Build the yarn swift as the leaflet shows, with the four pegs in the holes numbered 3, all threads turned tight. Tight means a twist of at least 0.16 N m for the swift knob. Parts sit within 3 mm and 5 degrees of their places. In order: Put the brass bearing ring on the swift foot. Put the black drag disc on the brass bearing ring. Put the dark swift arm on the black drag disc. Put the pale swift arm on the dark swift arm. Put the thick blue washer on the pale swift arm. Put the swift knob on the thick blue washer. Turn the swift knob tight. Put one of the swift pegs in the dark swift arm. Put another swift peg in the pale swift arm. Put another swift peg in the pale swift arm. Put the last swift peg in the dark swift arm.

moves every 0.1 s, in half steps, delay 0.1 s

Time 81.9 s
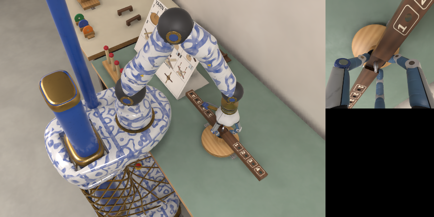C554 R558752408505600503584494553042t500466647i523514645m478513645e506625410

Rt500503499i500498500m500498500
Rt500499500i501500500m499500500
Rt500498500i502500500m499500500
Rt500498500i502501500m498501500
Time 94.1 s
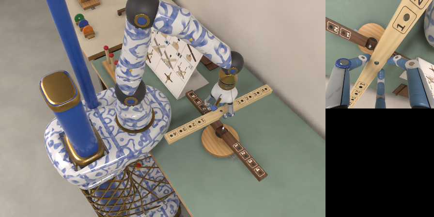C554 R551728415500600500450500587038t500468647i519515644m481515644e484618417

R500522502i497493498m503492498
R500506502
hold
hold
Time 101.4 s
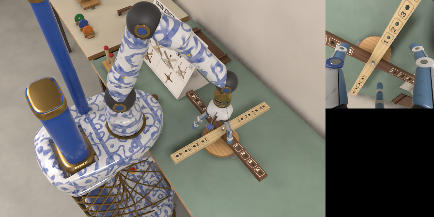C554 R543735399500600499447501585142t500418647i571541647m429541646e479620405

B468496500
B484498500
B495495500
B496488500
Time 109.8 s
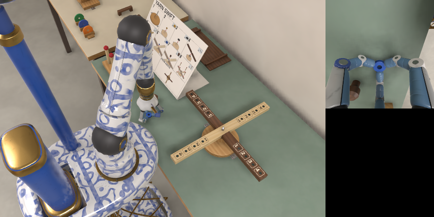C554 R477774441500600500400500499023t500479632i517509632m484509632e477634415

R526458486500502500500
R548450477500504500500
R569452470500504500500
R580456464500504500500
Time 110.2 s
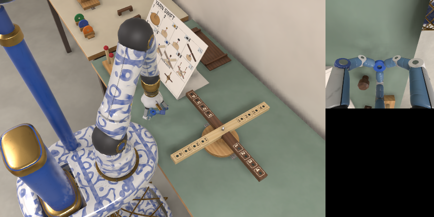C554 R485764437500600500400500501023t500479632i517509632m484509632e479629404

R586460461500504500500
R588462460500504500500e511488448
R588464460498504500500
R588464460498504500500
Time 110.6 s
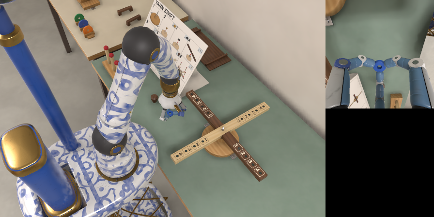C554 R504755429500600501400500504023t500479632i517509632m484509632e483625390

R589464458500506500500
R589464458
R588464460500504498500
R588466460498506498500
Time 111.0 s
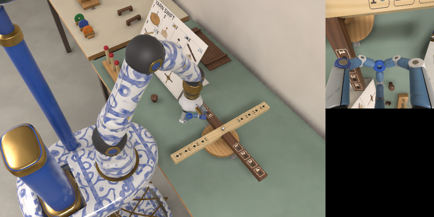C554 R527746419500600501400500508023t500479632i517509632m484509632e487624380

R588466460
R589466460500504500500
R586472461500506500500
R578478462500504498500
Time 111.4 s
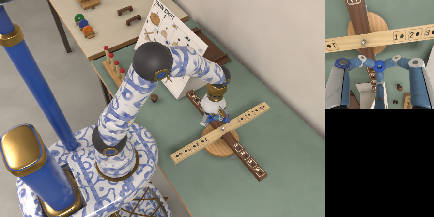C554 R544739412499600500401499511023t500479632i517509632m484509632e491625377

R558490473500502498500
R533502484500502498500
R517504492
Rm503497499
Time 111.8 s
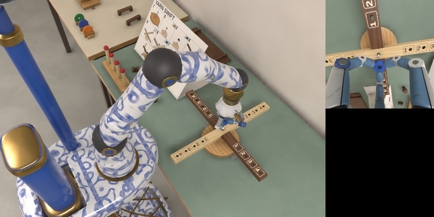C554 R555738407500600500401500513023t500479632i517509632m484509632e497629374

R500500500
hold
hold
hold
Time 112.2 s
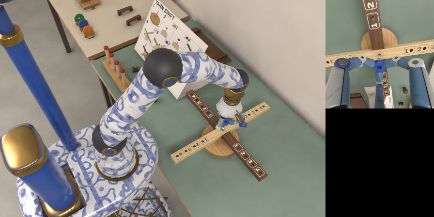C554 R555738407500600500401500513023t500479632i517509632m483509632e497629374

hold
R498518502502500500500
R499536504504500499500
R498538502503500497500
R500532500
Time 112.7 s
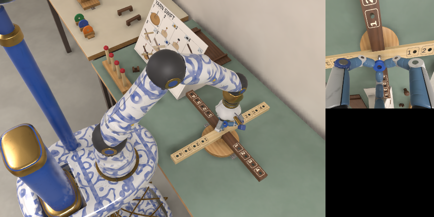C554 R555743407500600502401500513023t500479632i517509632m483509632e499630374

R498526500
R500518500502500500500
R500510500i497498499m505498498
hold
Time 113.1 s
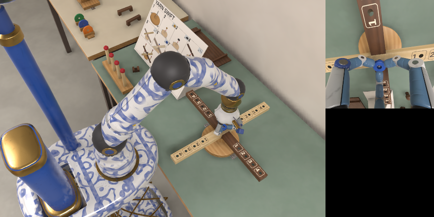C554 R555748407501600503401501513023t500479632i517509632m483509632e502632375

hold
hold
hold
R500502500
R500506502
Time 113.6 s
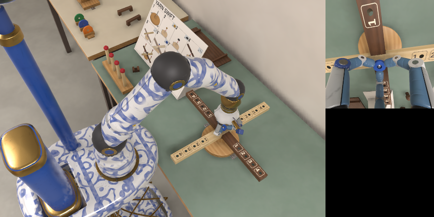C554 R555748407501600503401501513023t500479632i517509632m484509632e502632375

R502508500
R502508500
R500510500
R498510500
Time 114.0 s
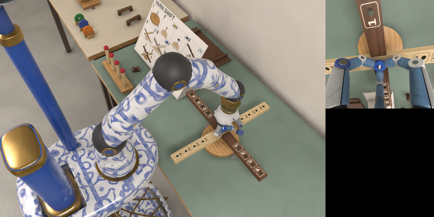C554 R556750407501600503401501513023t500479632i517509632m484509632e503633375

R500506500
R500502500
hold
hold
Rt500502499m503498498
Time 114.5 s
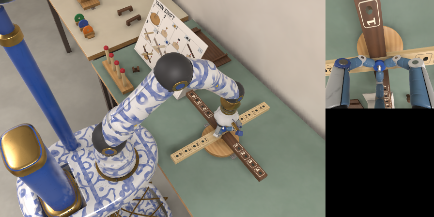C554 R555751407501600503401501513023t500479632i517509632m484509633e504633375

Rt500501500i499499500m501499500
Rt500499500i501500500m499500500
Rt500499500i501501500m499501500
Rt500498500i502501500m498501500
Rt500497499i503502500m498502499
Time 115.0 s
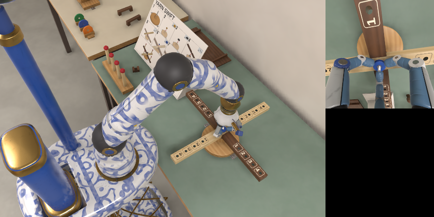C554 R555751408501600503401501513025t500478632i518510632m483510633e504633375

Rt500494500i506504501m493504500
Ri507504501
Rt500497501i507505501
Rm498501500
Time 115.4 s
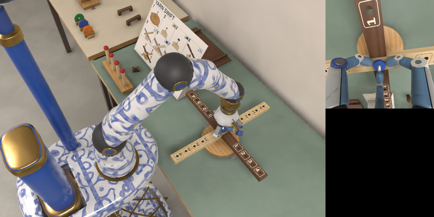C554 R555751408501600503401501513037t500472632i522512632m477513633e504633375

Rt500496501i499500500m502499499
Rt500501499i495497499m505498498
Rt500501499i496498499m503498498
Rt500501499m501499499
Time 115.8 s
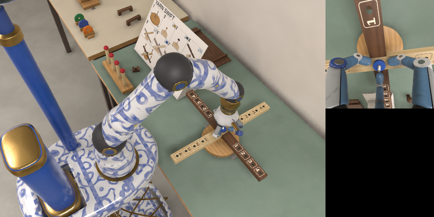C554 R555751408501600503401501513039t500471633i523513632m478513632e504633375

Rt500500501i503502501m497502501
Rt500500501
hold
R500498500i502501501
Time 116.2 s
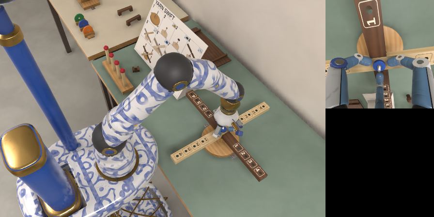C554 R555751408501600503401501513038t500472632i523513632m477513632e504633375

R500486500
R500472500t500498500i503501501m497501501
R498460500t500496500i504502501m496502501
R492458508i503502500m496502500
